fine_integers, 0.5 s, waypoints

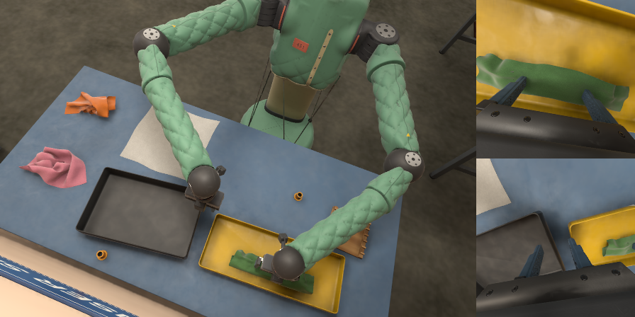R 920 -151 123, 0 0 -100, -1 100 0, 50. L 1019 142 34, 0 0 -100, -4 100 0, 110. Base. Camera 1199 -26 1089, -45 -8 -89, -35 93 9
92042,-15097,12271,-162,31406,45,4975,101921,14244,3360,572,-31371,-21,10955,0,0,0

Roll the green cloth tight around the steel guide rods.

92031,-15096,12295,-162,31406,41,4975,102542,14227,3191,581,-31369,-86,10956,1,2,-2
